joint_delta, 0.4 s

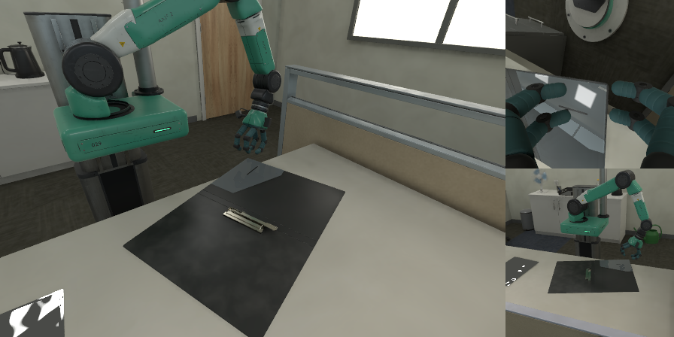R joints -83 55 102 -15 46 -14, 158 387 31, 14 -40 -91, -30 86 -42, 48, tips 18 -32 130, 18 32 131, -18 31 130, -18 -31 130. Torso joints 792. Camera 788 -96 447, -67 54 -52, 61 79 3

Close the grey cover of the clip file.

R506536503486461513499t500500500i500501500m500500500r500500500
